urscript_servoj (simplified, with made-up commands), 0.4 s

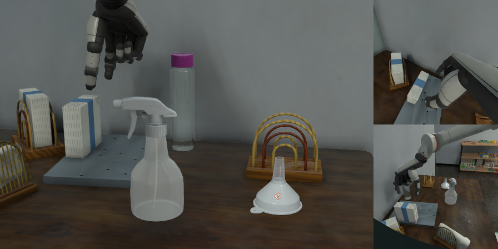R joints -21 26 84 11 40 -22, 702 334 193, -10 21 -97, 92 40 -1, 60, tips 21 10 177, 21 122 178, 8 62 106, -14 57 94, -30 55 84. Torso joints 419. Camera -115 -462 400, 79 55 -27, 57 -82 -1
servoj([-0.3618, 0.4548, 1.4690, 0.1937, 0.7031, -0.3921])
rq_move(142)
set_thumb([0.021, 0.010, 0.177])
set_index([0.021, 0.122, 0.178])
set_middle([0.008, 0.062, 0.106])
set_ring([-0.014, 0.057, 0.094])
set_little([-0.030, 0.055, 0.084])
set_torso([0.419])

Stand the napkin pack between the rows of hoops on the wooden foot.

servoj([-0.4269, 0.4788, 1.4737, 0.2265, 0.6494, -0.3380])
rq_move(143)
set_thumb([0.021, 0.011, 0.177])
set_index([0.022, 0.122, 0.178])
set_middle([0.008, 0.062, 0.105])
set_ring([-0.014, 0.057, 0.093])
set_little([-0.030, 0.056, 0.084])
